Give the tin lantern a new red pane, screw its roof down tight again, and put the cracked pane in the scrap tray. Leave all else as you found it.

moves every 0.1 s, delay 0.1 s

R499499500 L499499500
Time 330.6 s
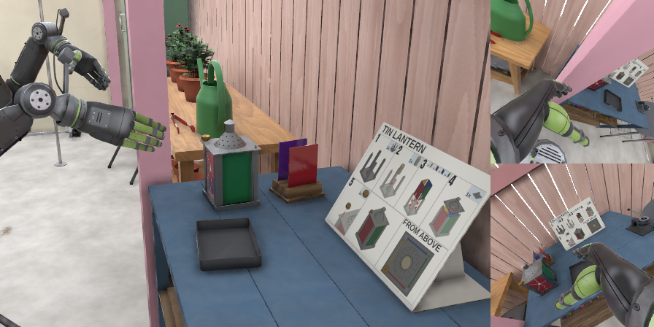C520 R441579523527548583594507465096t515488623i521606624m504606625r487607622l472604602e355592448 L381574648535546418424464446096t515512623i521394624m504394625r487393622l472396602e299604681

hold
Ri501500500r500489501l500498501
Ri502500500m501500500r500458494l502476507 L499499499
R499499499i502500500m502500500r502437467l506446496
Rm502500500r503449447l507439468
Rr502477457l505461455
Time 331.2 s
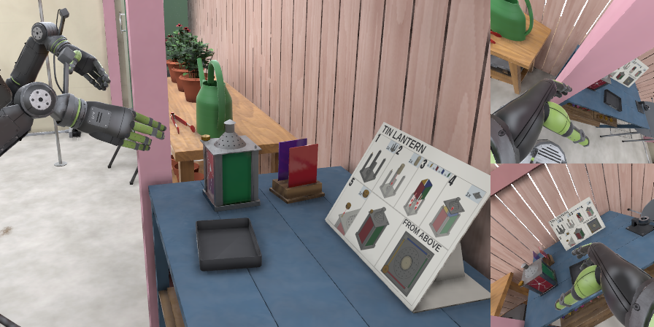C520 R441579523527548583594507466096t515488623i523605624m505606625r488562613l474577609e355592448 L381574648535546418424464446096t515512623i521394624m504394625r487393622l472396602e299604681

Rl501489465
Rr500500496l500500486
Rr500500498l501500496
R499499500r500500498l501500498
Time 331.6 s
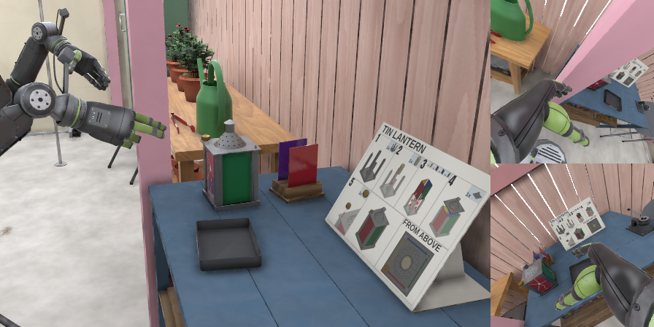C520 R441579523527548583594507466096t515488623i523606624m506606625r490539571l478538563e355592448 L381574648535546418424464447096t515512623i521394624m504394625r487393622l472396602e299604681

R498497502503500501500r500500498l501500498
R496495506507499502500r500500498e500499499
R493493509510498504500r500500498l500500499e499498498
R491490512514497505500l500501499e499497498
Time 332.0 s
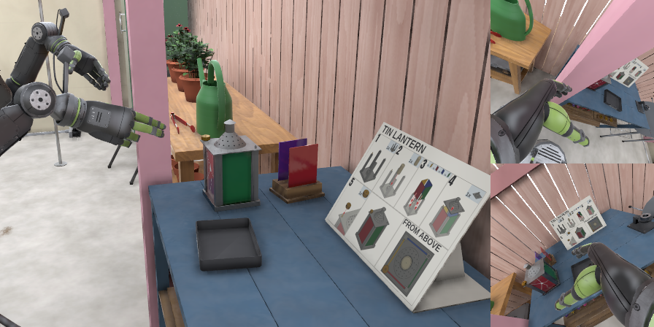C520 R440577525525543587594511467096t515488623i523606624m506606625r490539568l479538561e354592447 L381574648535546418424464447096t515512623i521394624m504394625r487393622l472396602e299604681

R489486515519497507500r500501499e498497497
R487484517523496510500r500501499l500501499e498497497
R485480518527496513500e498496497
R484477517530496516500e497495496
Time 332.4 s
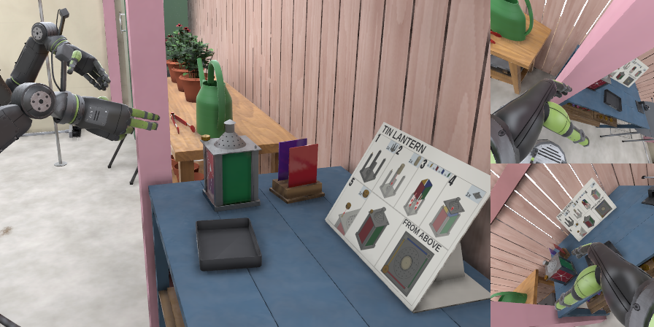C520 R435570532517518597592532478096t515488623i523606624m506606625r490540567l479539560e354590446 L381574648535546418424464447096t515512623i521394624m504394625r487393622l472396602e299603681

R483474515533495519500e497495495
R483472512536494522500e496495495
R484470509538494526500e496494495
R486468504540494530500e496493495
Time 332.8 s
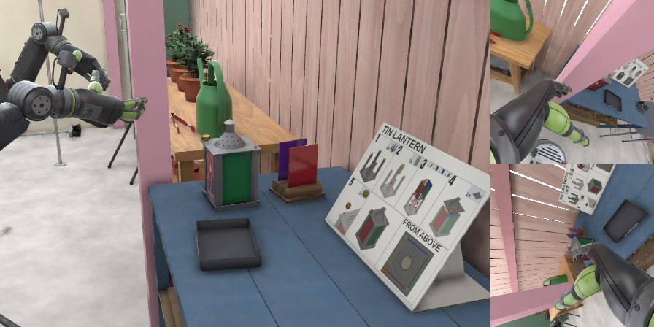C520 R428557539512473595578563509096t515488623i523606624m506606625r490540566l479539559e352588444 L381574648535546418424464447096t515512623i521394624m504394625r487393622l472396602e299603681

R490469499541494534500e496494495
R494470495543494537500e496494495
R499473490544494540500e496493495
R504479486544493542500e495494495
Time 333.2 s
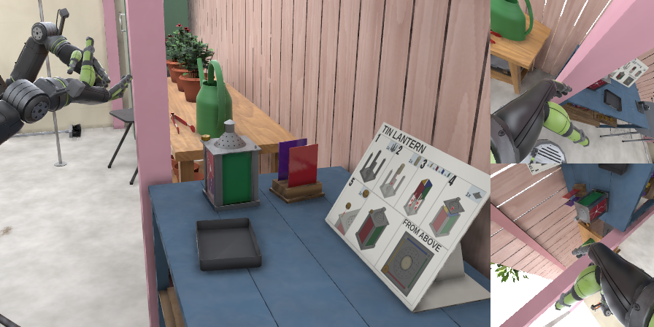C520 R426544537527435571543574551096t515488623i523606624m506606625r490540566l479539559e351586442 L381574648535546418424464447096t515512623i521394624m504394625r487393622l472396602e299604681

R508485483544493544500
R511492482544494545500
R514500480544495546500
R515508480544495546500
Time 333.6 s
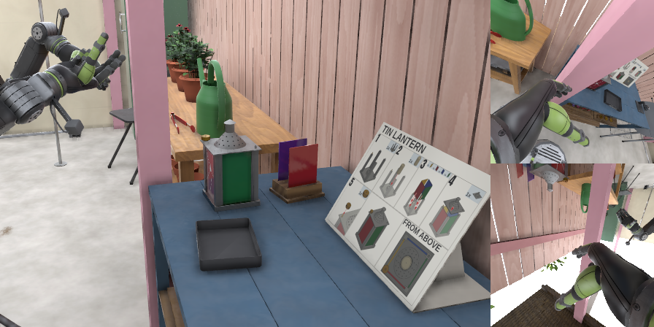C520 R431538529569434529496537593096t515488623i523606624m506606625r490540566l479539559e349582440 L381574648535546418424464447096t515512623i521394624m504394625r487393622l472396602e299603681

R514515480543496545500
R513522482542498545500
R511526484541500544500
R507530485539502542500e495493496
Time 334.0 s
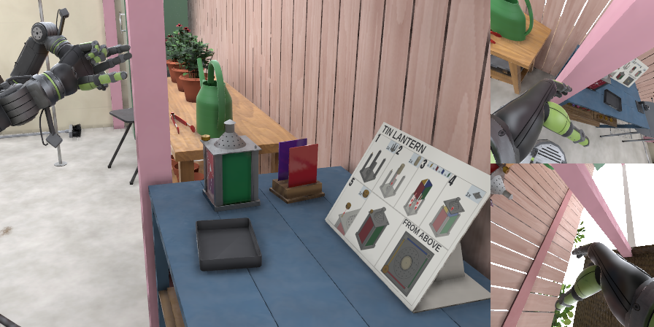C520 R439548519600492505492460591096t515488623i523606624m506606625r490540566l479539559e346579438 L381574648535546418424464447096t515512623i521394624m504394625r487393622l472396602e299604681

R503533487537503540500e494493495
R500533489534505537500e495493496
R497533491532506535500e496493497
R495532493529507533500e496494497
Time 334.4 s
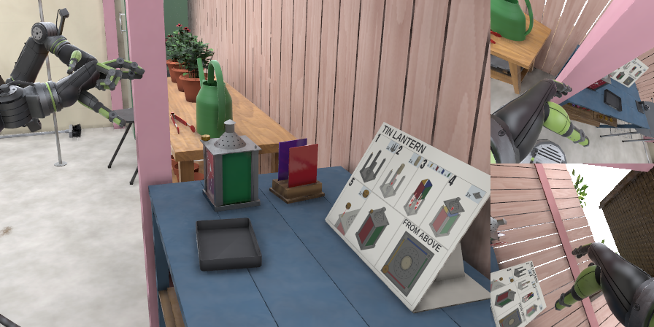C520 R440565514588546510532425558096t515488623i523606624m506606625r490540566l479539559e344576436 L381574648535546418424464447096t515512623i521394624m504394625r487393622l472396602e299603681

R492530494525508530500e497496498
R491527495521508526500e497496498
R490524496518507522500e497497499
R491519497515507519500e497495497
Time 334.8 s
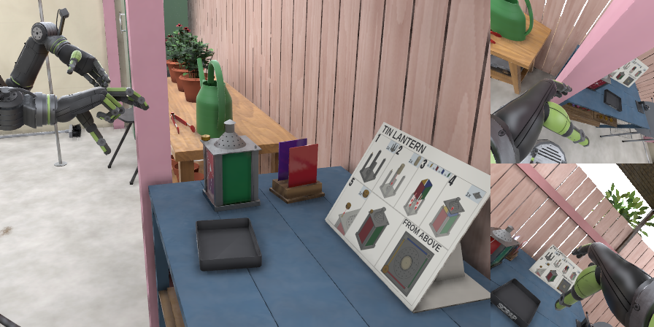C520 R437577512567571522566430528096t515488623i523606624m506606625r490540566l479539559e343575435 L381574648535546418424464447096t515512623i521394624m504394625r487393622l472396602e299604681

R492515498512506516500e499496499
R493511498508505512500
R495507499505503508500
R497503499
